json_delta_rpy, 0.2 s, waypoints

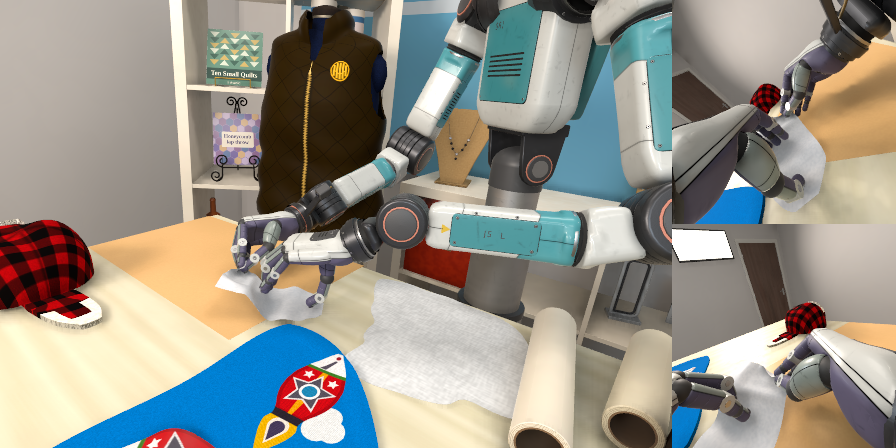R 531 100 824, 26 80 -54, 96 -17 21, 0, tips 14 46 121, 21 53 120, 3 50 124, -13 48 120, -28 50 106. L 454 157 807, 33 -12 -94, -89 31 -35, 56, tips 15 -10 121, 21 -81 123, 4 -81 123, -13 -81 120, -28 -83 106. Camera 481 741 1122, -15 -93 -32, -99 14 6

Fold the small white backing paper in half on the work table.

{"right": {"position": {"x": 0.1, "y": 0.1, "z": -0.1}, "thumb": {"thumb_x": 8.9, "thumb_y": 39.6, "thumb_z": -30.5}, "index": {"index_x": -1.9, "index_y": -23.7, "index_z": -11.9}, "middle": {"middle_x": 2.6, "middle_y": -15.9, "middle_z": -9.2}, "ring": {"ring_x": 0.0, "ring_y": 0.7, "ring_z": 0.0}, "little": {"little_x": 0.1, "little_y": 0.4, "little_z": 0.1}}, "left": {"position": {"x": 2.8, "y": -0.9, "z": -1.3}, "grip": 0.79, "thumb": {"thumb_x": -0.1, "thumb_y": 14.1, "thumb_z": -0.5}, "index": {"index_x": 0.0, "index_y": -6.6, "index_z": 0.0}, "middle": {"middle_x": 0.0, "middle_y": -6.6, "middle_z": 0.0}, "ring": {"ring_x": 0.0, "ring_y": -6.6, "ring_z": 0.0}, "little": {"little_x": -0.4, "little_y": -5.7, "little_z": -1.7}}}
